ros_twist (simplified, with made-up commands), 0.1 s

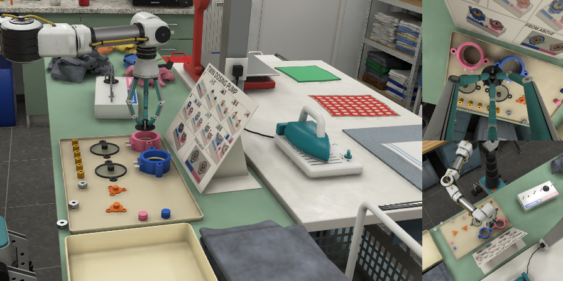R 554 -472 134, 0 0 -100, -34 -94 0, 16, tips 0 -14 199, 12 7 200, -13 7 200. Base. Camera 61 -1924 752, 41 82 -40, 91 -42 7

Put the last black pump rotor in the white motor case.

twist: {linear: {x: 0.008, y: 0.234, z: 0.036}, angular: {x: 0.00, y: 0.01, z: 0.33}}
gripper: {position: 0.001}
thumb: {thumb_x: 0.000, thumb_y: 0.000, thumb_z: 0.000}
index: {index_x: 0.000, index_y: 0.000, index_z: 0.000}
middle: {middle_x: 0.000, middle_y: 0.000, middle_z: 0.000}
cmd_vel: {linear: {x: 0.000, y: 0.000}, angular: {z: 0.00}}
